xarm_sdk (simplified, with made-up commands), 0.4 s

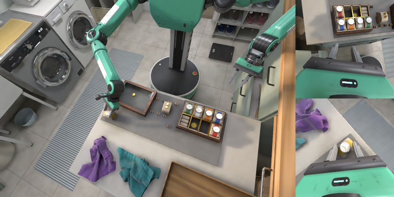R 792 -202 79, 54 -30 -78, -48 -88 0, 50. L 426 438 197, 55 -16 -82, -28 -96 0, 43. Camera 945 240 884, -36 -27 -89, -39 91 -12
right.set_servo_cartesian([792.3, -202.2, 79.5, 179.9, -38.4, -28.8])
right.set_gripper_position(383)
left.set_servo_cartesian([425.9, 437.7, 197.1, -179.8, -35.1, -16.3])
left.set_gripper_position(330)

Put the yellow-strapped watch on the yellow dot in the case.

right.set_servo_cartesian([792.2, -202.2, 79.8, 179.9, -38.4, -28.8])
right.set_gripper_position(213)
left.set_servo_cartesian([426.0, 437.7, 197.2, -179.8, -35.1, -16.3])
